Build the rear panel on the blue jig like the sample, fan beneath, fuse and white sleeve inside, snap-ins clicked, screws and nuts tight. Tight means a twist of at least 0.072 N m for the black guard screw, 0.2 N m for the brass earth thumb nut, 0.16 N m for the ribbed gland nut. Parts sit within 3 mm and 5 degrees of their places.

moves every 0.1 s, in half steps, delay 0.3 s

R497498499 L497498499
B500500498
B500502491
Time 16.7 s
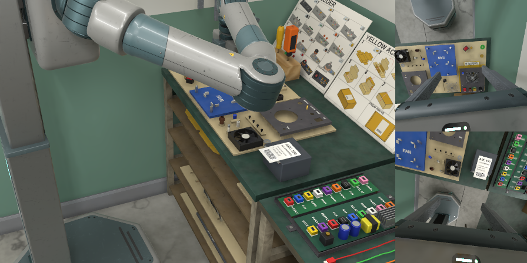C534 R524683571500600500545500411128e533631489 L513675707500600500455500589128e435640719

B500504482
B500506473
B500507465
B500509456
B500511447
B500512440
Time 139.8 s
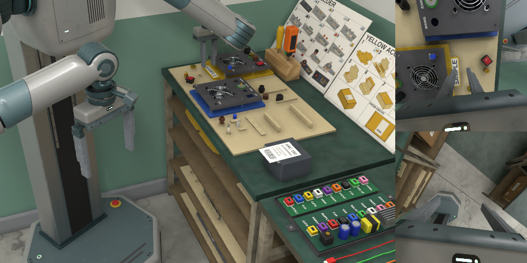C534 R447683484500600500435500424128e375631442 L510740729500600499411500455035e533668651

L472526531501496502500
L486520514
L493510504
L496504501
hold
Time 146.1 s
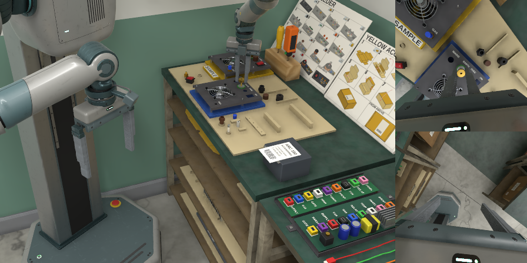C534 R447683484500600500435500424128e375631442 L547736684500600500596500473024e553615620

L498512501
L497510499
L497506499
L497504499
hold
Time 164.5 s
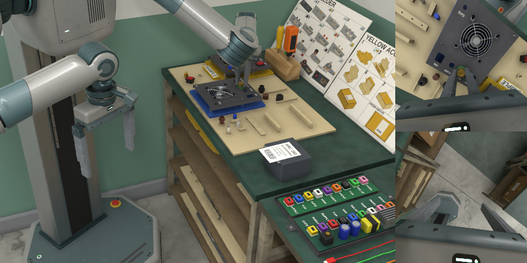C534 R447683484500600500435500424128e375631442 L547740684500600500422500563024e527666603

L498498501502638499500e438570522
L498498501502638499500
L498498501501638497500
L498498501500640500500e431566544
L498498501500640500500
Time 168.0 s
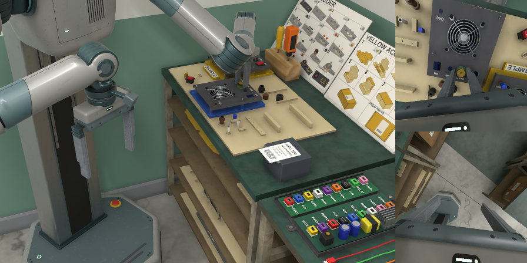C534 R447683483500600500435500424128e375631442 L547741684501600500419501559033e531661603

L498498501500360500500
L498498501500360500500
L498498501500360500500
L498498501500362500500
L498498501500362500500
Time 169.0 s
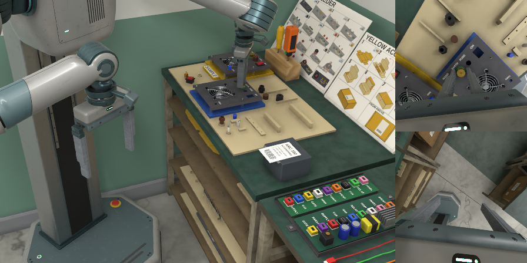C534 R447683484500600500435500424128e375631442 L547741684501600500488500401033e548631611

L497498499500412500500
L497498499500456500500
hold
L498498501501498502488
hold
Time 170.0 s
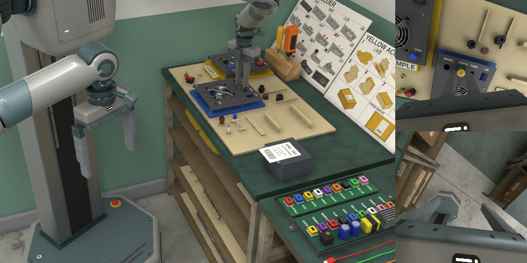C534 R447683484500600500435500424128e375631442 L547741684500600500571500430024e552620618

L498498501500626500500
L498498501500638500500
L498498501502638499500
L498498501502640499500
L498498501502638499500
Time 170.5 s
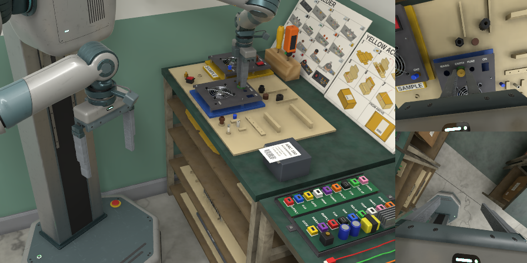C534 R447683484500600500435500424128e375631442 L547741684500600500514500401024e549628613

L498498501500640500500
L498498501500638500500
L498498501500640500500
L498498501500638500500
L498498501500640500500
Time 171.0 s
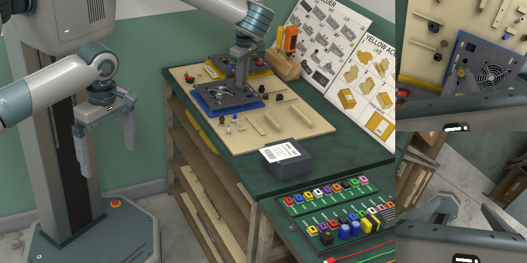C534 R447683484500600500435500424128e375631442 L547741684500600500422500438024e542643606

L497498499500638500500
L497498499500638500500
L497498499502638499500
L497498499500640500500
L497498499500640500500
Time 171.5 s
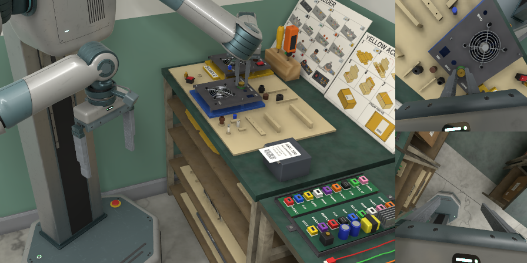C534 R447683484500600500435500424128e375631442 L547741684500600500407500536024e533659603

L497500499500640500500
L498500501500638500500
L498498501500638500500e438570522
L498498501500638500500
L498498501499640498500
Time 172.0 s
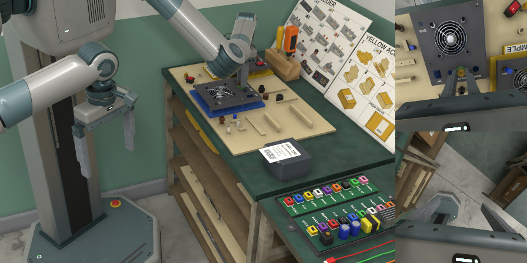C534 R447683484500600500435500424128e375631442 L547741684500600500484500599024e520676604

L498498501499640498500e431568541
L498498501501638497500
L498500501501638497500
L498498501502638499500e429556560
L498498501500640500500
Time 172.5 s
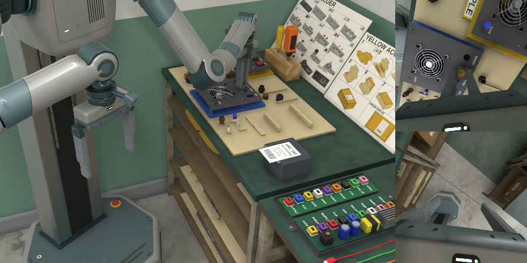C534 R447683484500600500435500424128e375631442 L547741684500600500577500564024e506690613

L498500501500628500500
L498500501500588500500e457528548
hold
L498500501500512500500
hold
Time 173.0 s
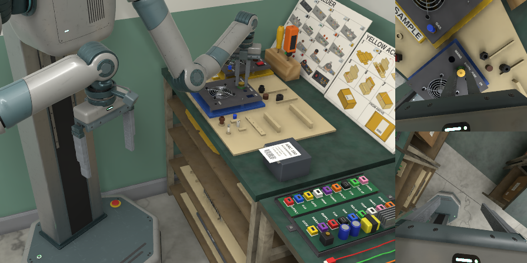C534 R447683484500600500435500424128e375631442 L547741684500600500596500474024e491701627

hold
L498498501500500500500
hold
hold
hold
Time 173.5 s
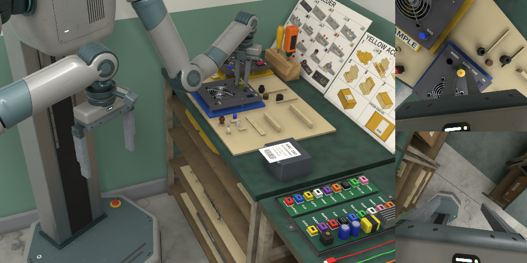C534 R447683484500600500435500424128e375631442 L547741684500600500595500468024e491702628

L498498501500500500500
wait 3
L498498501500500500510
L498498501500498500509
L498498501500496500500
L499498503500464500500
L499498503499420498500e543474452
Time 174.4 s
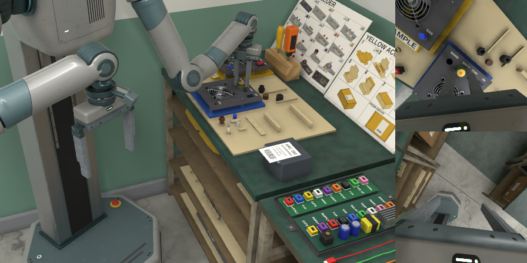C534 R447683484500600500435500424128e375631442 L547741684500600500594500467033e490702628

L500498500499382498500
L499498498500366500500e572446425
L497498499501362502500
L498498501499362503500
L497500502499362503500e573434444
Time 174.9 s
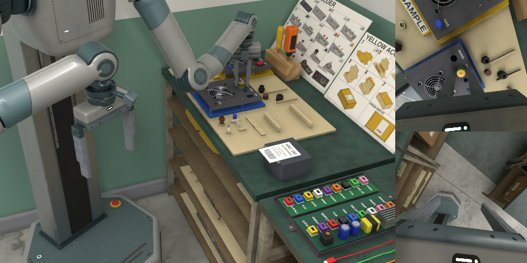C534 R447683483500600500435500424128e375631442 L547741684501600499597499524033e499696618

L498498501501364502500
L497498499501364502500
L498498501501362502500e566426463
L498498501500362500500
L498498501500362500500
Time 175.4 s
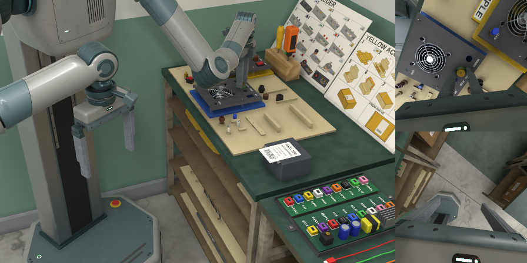C534 R447683484500600500435500424128e375631442 L547741684500600500529500596033e514682607

L497498499500364500500
L498498501499364503500
L498498501499396503500
L498498501498440501500e527462497
L498500501500478500500
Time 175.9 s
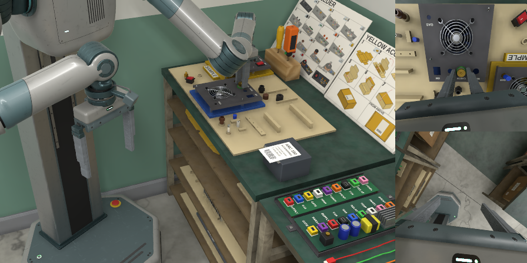C534 R447683484500600500435500424128e375631442 L547741684501600500433501574033e527666602

L498498501500496500467
hold
hold
hold
hold
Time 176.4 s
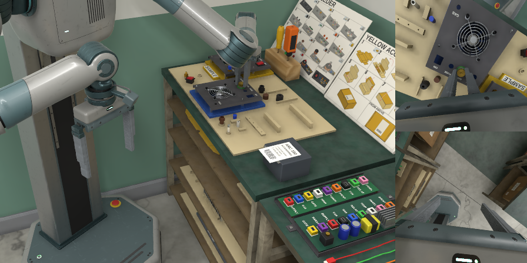C534 R447683484500600500435500424128e375631442 L547741684500600500416500554023e531662603

L498498501500528500500
L498498501500566500500
L498500501500598500500
L498500501502612499500
L498500501502616499500
L498500501502616499500e449560510
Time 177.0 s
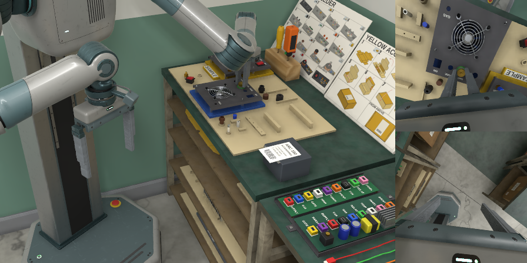C534 R447683484500600500435500424128e375631442 L547741684500600499436500577023e527667603

L498500501500616500500
L498500501500616500500
L498500501500610500500
L498500501500598500500
L498500501500578500500e462536518
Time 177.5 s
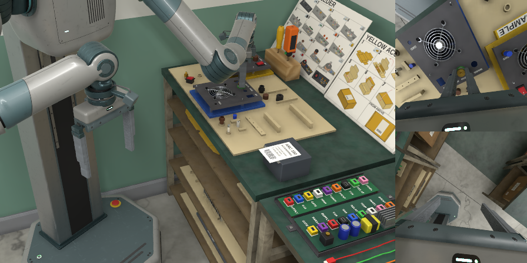C534 R447683484500600500435500424128e375631442 L547741684500600500517500599023e516680606

L498500501500560500500e480518509
L498500501500538500500
hold
hold
hold
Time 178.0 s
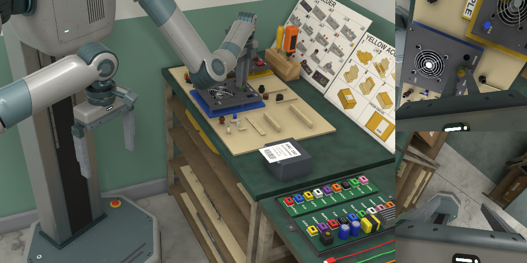C534 R447683484500600500435500424128e375631442 L547741684500600500567500574023e509687610

L498500501500518500500e501498494
L498500501500536500500e506492491
L498500501500550500500
L498500501500550500500e499500496
L498500501500536500500
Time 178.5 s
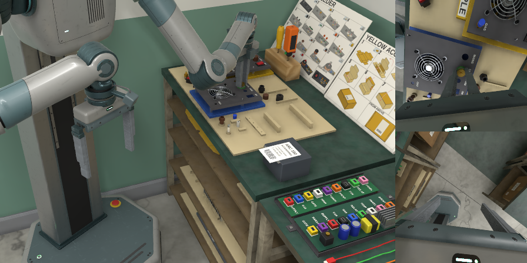C534 R447683484500600500435500424128e375631442 L547741684500600500575500566023e509687610

hold
hold
hold
L498500501499502498510
hold
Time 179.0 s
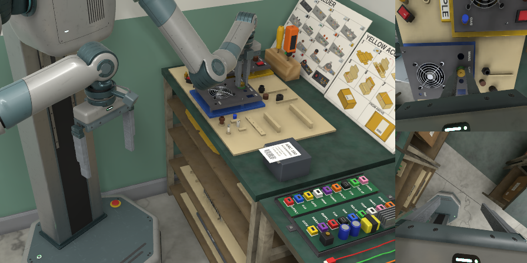C534 R447683483500600500435500424128e375631442 L547741684500600500588500548023e509687610

L498498501
hold
L498496501e506494494
L498484501e518480488
L504472502500500500497e534466482
L522464507e543462493
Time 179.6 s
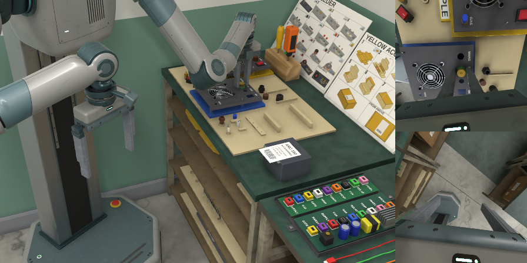C534 R447683484500600500435500424128e375631442 L547741684500600500588500547033e509687610

L545470513
L574494520
L589518525
L589532525
L572532521
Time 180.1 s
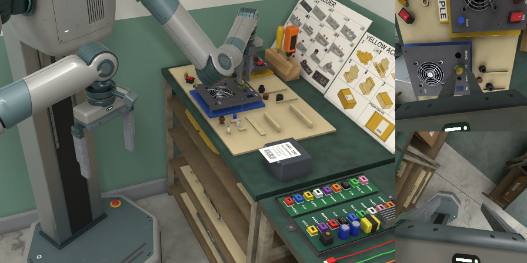C534 R447683483500600500435500424128e375631442 L551736685500600500588500547030e517681611

L549524513
L529514507
hold
L504500502
hold
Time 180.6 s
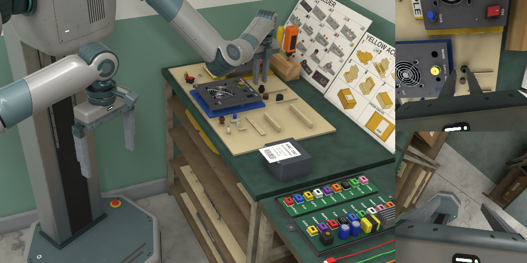C534 R447683484500600500435500424128e375631442 L567742690499600499588501547030e523678619

hold
hold
L498506501
L497514499
L497522499e499502498
L497524499
